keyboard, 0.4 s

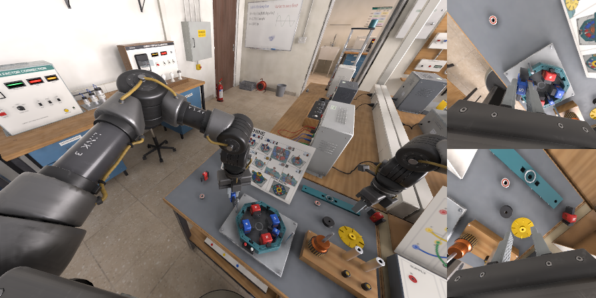R 526 540 293, 0 100 0, 94 0 33, 38. L 36 501 327, 0 100 1, 98 0 17, 18. Base. Camera 691, 0 65 76, 100 0 0

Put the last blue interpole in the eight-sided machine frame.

R> d86 f28 w10 e5 L> d50 f25 s11 q28 x18
